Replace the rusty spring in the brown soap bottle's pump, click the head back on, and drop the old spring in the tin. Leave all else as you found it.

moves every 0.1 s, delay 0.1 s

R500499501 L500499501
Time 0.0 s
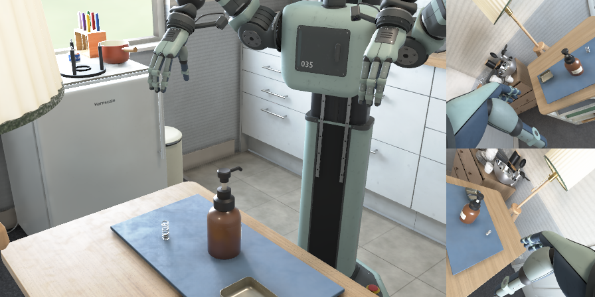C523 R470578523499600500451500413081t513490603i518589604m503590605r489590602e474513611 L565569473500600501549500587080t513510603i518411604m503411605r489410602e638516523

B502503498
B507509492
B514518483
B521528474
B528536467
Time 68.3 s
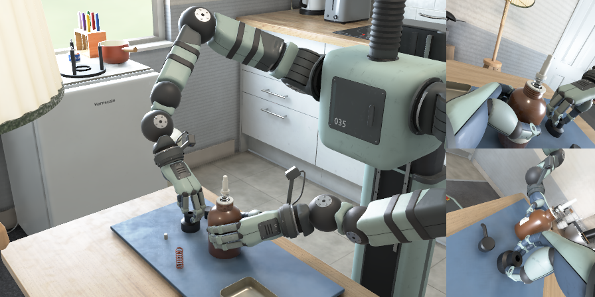C523 R479642486500600500561500421024t513521605i520557605m505558605r492534555e482555561 L498635466430534563567500574060t513495605i517422605m503422605r490423602e594591411

Rt500504500i500496500m500496500
Rt500504499i499498499m500498499
Rt501509497i499496498m500496498r500500498
Rt501514496i499494498m500494497
Rr500500497
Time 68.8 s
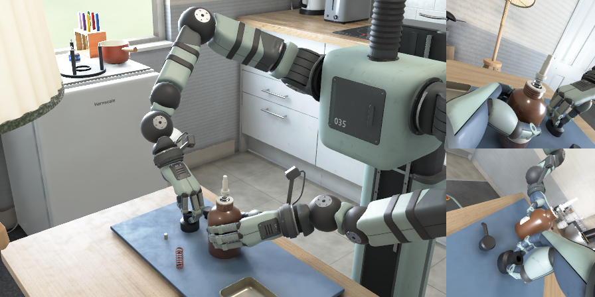C523 R479642487500600500561500421020t513523604i520555605m505556605r492534554e482555561 L498635466430534563567500574060t513495605i517422605m503422605r490423602e594591411

hold
Rr500500498 Li500516500r499506501
Rr500500498
Rr500500498
hold
R501498500r500500498 Lr500505500
R501487500500498500500
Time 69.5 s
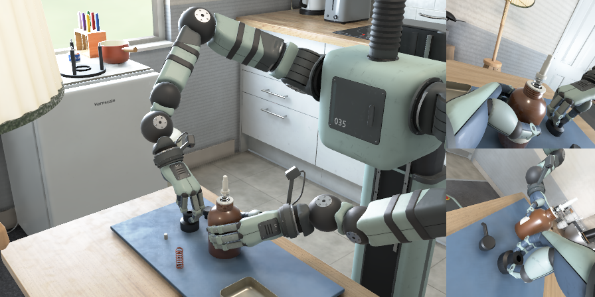C523 R479641486500600500561500421020t513523604i520555605m506556605r492534549e482554561 L498635466430534563567500574060t513495605i518422605m503422605r489423602e594591411

R501474501500497500500
R501460501500494500500r500501498
R501451501500492500500
R501445500500491500500e511480504
R501445500500491500500
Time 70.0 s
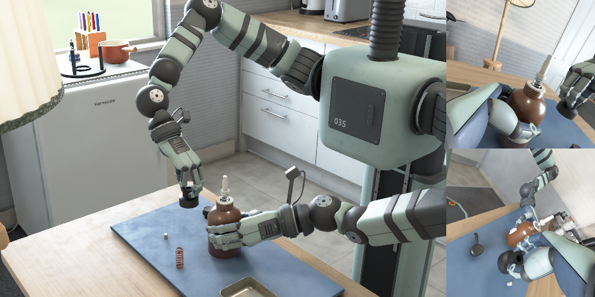C523 R479621487500600500570500428020t513523604i520555605m506556605r492535547e487545563 L498635466430534563567500574060t513495605i518422605m503422605r489423602e594591411

R503445498500491500500r500501500
R506447494500490500500
R514455486500489500500
R522468477500489500500
R530482469500490500500
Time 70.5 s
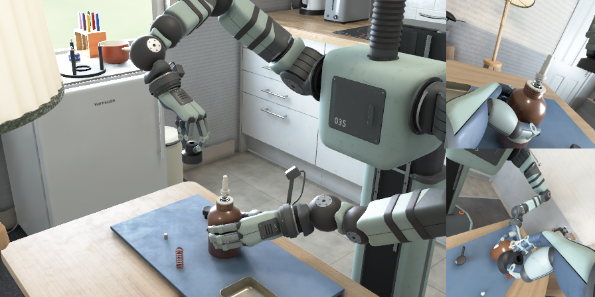C523 R486596479500600500583500444020t513523604i520555605m506556605r492536547e493537559 L498635466430534563567500574060t513495605i518422605m503422605r489423602e594591411

R534494464500491500500
R532503467500491500500
R526509474500493500500
R516514486500495500500
R506518495
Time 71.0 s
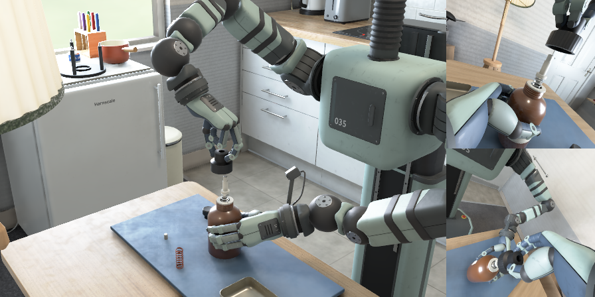C523 R498599466500600500589500454020t513523604i520555605m506556605r492536547e496538544 L499635466430534563567500574060t513495605i518422605m503422605r489423602e594591411

R501519500
R501517501499500500500
R501510501
hold
R500500501
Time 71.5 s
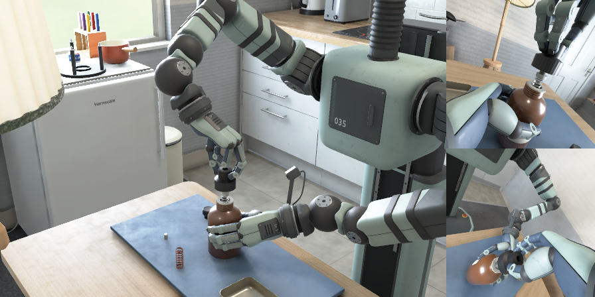C523 R498606466500600500589500455020t513523604i520555605m506556605r492536547e494540543 L499635466430534563567500574060t513495605i518422605m503422605r489423602e594591411

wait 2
R501501501
R501503502
R501505502
R501505501
R501505501
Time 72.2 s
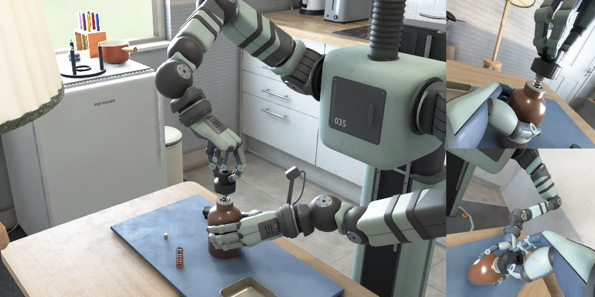C523 R498608466500600500589500455020t513523604i520555605m506556605r492536547e494541543 L499635466430534563567500574060t513495605i518422605m503422605r489423602e594591411

R501505501
R501505501 Lm500511500r501505500
R501505501
R501505501
R501505501
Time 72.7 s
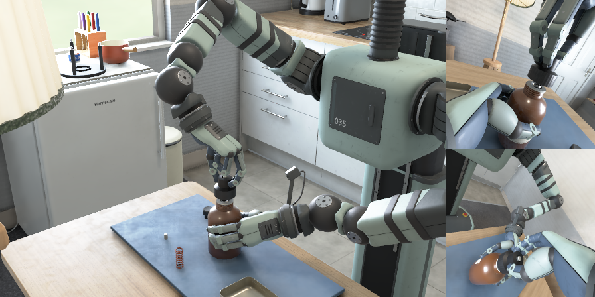C523 R498611466500600500589500455020t513523604i520555605m506556605r492536547e493542543 L499635466430534563567500574060t513495605i518422605m503422605r490423602e594591411

R501505501
R501504501
R500503501
R499502501
R499503500
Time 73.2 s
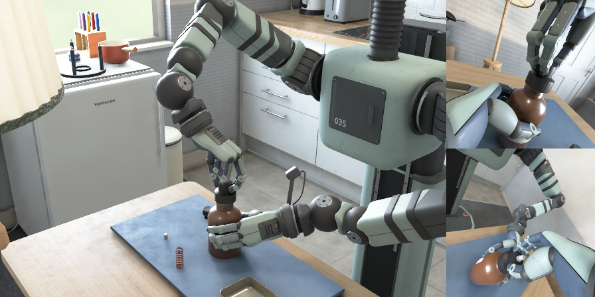C523 R498613466500600500589500455020t513523604i520555605m506556605r492536547e493543542 L499635466430534563567500574060t513495605i518422605m503422605r490423602e594591411

R500503500
R501503501
R501503501
R501502501
R500502501
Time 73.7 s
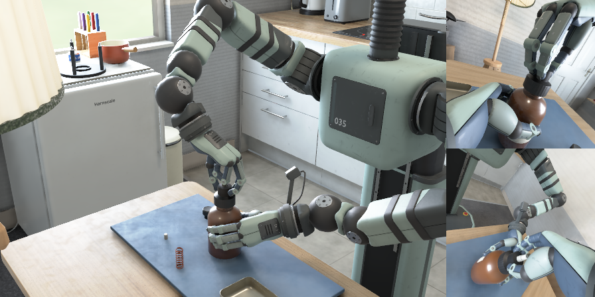C523 R498615466500600500589500455020t513523604i520555605m506556605r492536547e493544541 L499635466430534563567500574060t513495605i518422605m503422605r490423602e594591411

hold
hold
R501501501500522500500t501515496i499493499m499492498e493502517
R502501501501543500500t502517495i499492498m499491497
R501500503501553500500t502518494
R501501501500554500500
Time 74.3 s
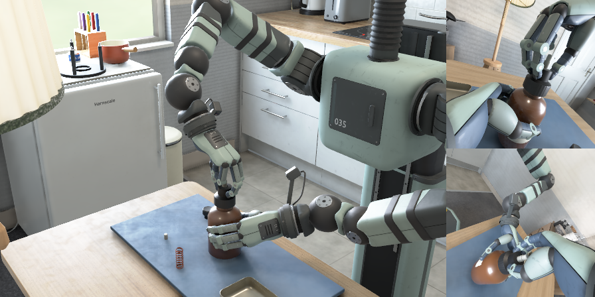C523 R498615466500600500558500419019t512524604i520554605m505556605r492536547e491542551 L499635466430534563567500574060t513495605i518422605m503422606r490422602e594591411

R502501500500554500500
R502500500500553499500e509487501
R502500500500554499500
R501501500501554500500
R502501500501553500500
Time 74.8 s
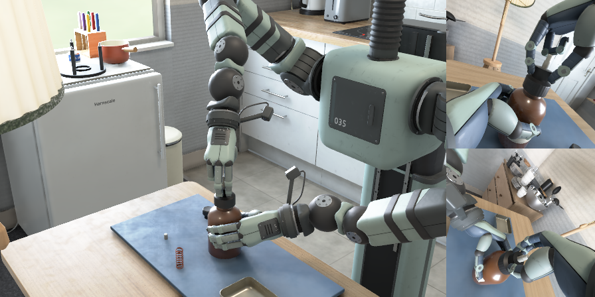C523 R499615465500600500466500406019t512524604i520554605m505556605r492536547e498534550 L499635466430534563567500574060t513495605i518422605m503422606r490423602e594591411

R501501500501553500500e537487454
R500501500501554500500
R500501500501552500500
R501501500500541501500
R501501501500527500500
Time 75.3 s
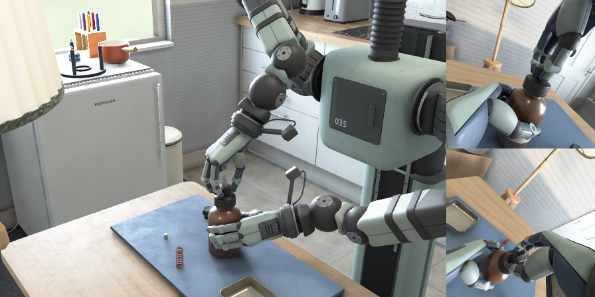C523 R499615465499600500406499467019t512524604i520554605m505556605r492536547e516530528 L499635466430534563567500574060t513495605i518422605m503422606r490423602e594591411

R500501501501520500500
R500501501501518500500
R501501501500518500500
R501501501500517499500t504517495e515504486
R500501501500511499500
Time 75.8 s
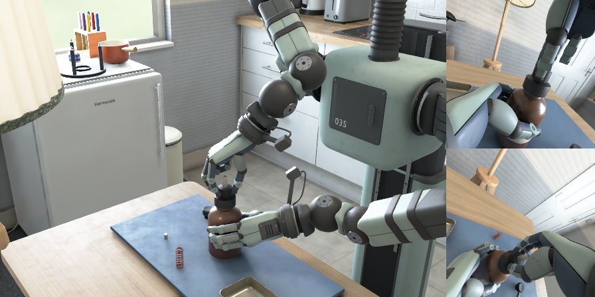C523 R499615465500600500400500502019t512524604i520554605m505556605r492536547e523533520 L499635466430534563567500574060t513495605i518422605m503422606r490423602e594591411

hold
R501501502
hold
R501501501t502513496i499494498m500493498
Rt500505499i500498499m500498499
